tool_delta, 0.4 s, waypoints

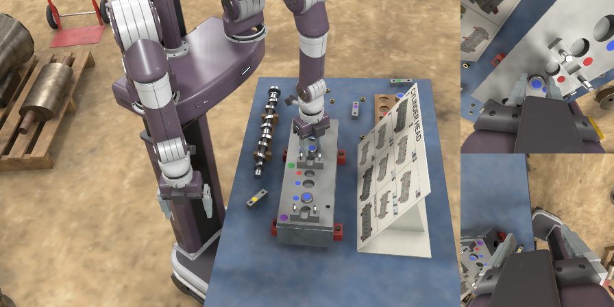R -221 966 803, 0 100 -1, -100 0 6, 94. L 119 1064 1094, 0 100 0, -89 0 -45, 41. Base. Camera 1196, -8 69 72, 99 12 0

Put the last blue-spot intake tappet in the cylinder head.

R500500500 L496486470500500500503 B500500500
